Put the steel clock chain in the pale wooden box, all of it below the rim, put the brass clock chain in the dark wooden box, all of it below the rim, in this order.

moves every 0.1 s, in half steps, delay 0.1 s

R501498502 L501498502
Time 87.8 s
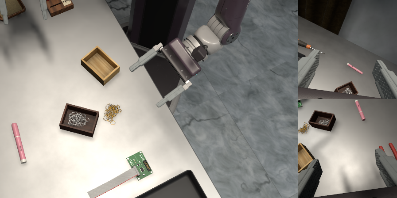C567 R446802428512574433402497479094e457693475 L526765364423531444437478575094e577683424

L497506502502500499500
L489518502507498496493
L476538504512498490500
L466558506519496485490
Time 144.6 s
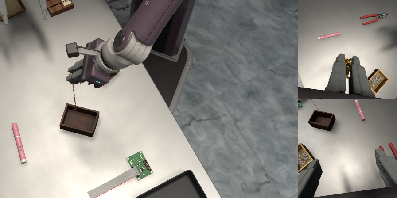C567 R446802428512574433402497479094e457693474 L484773373444583506511500599012e554691419

hold
hold
hold
hold
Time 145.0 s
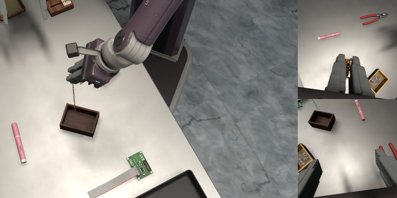C567 R446802428512574433402497479094e457693474 L484773373444583506511500599012e554691419

hold
hold
hold
hold
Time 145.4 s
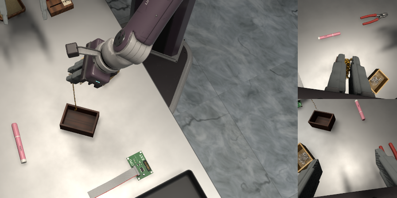C567 R446802428512574433402497479094e457693474 L484773373444583506511500599012e554691419

hold
hold
hold
hold
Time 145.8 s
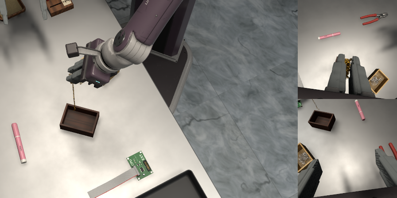C567 R446802428512574433402497479094e457693474 L484773373444583506511500599012e554691419

hold
hold
hold
hold
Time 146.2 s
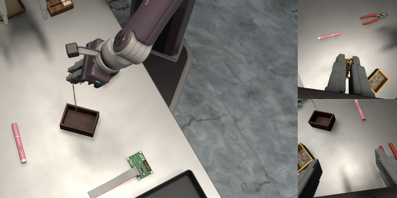C567 R446802428512574433402497479094e457693474 L484773373444583506511500599012e554691419

hold
hold
hold
hold
hold
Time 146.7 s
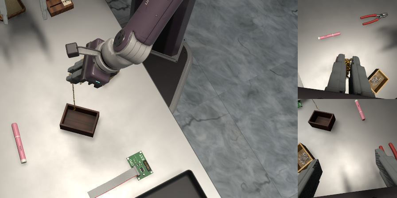C567 R446802428512574433402497479094e457693474 L484773373444583506511500599012e554691419

hold
hold
hold
hold
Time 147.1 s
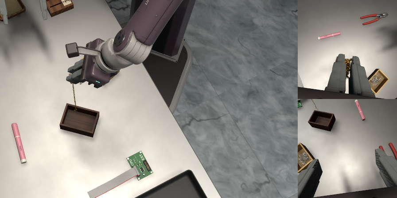C567 R446802428512574433402497479094e457693474 L484773373444583506511500599012e554691419

hold
hold
hold
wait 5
L503512501
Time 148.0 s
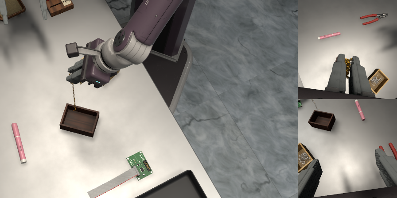C567 R446802428512574433402497479094e457693474 L484773373444583506511500599012e554691419

L503530501
L503552501
L503570501
L503578501
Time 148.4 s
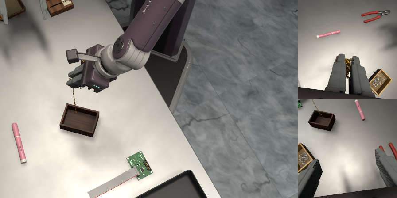C567 R446802428512574433402497479094e457693474 L483784373445583506511500599012e551697416

L503580501
L504580502
L504580502
L503580501
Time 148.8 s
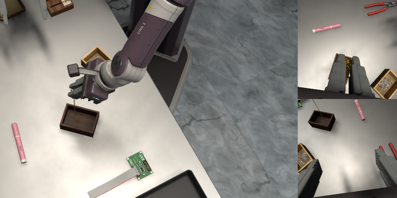C567 R446802428512574433402497479094e457693474 L484799373444583506511500599012e549704413

L502580499
L504580499
L504580499
L503582501499498498500
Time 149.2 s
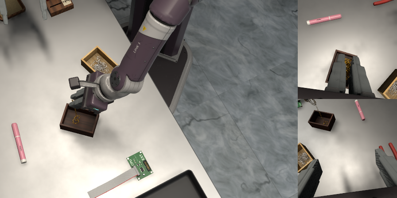C567 R446802428512574433402497479094e457693474 L484820373444583506511500599012e545720408

L503578501
L501576502498500501500
L502570499
L502558499
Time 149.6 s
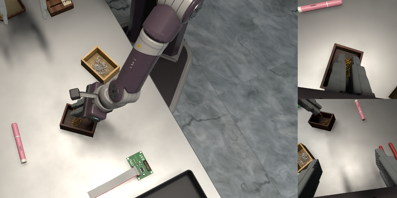C567 R446802428512574433402497479094e457693474 L484835374445583506511500599012e544731406

L503544501
L503536501
L503528501500500500516
L503516501
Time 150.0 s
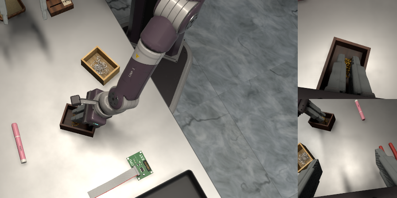C567 R446802428512574433402497479094e457693474 L484845374445583506511500599015e543743405

hold
hold
hold
hold
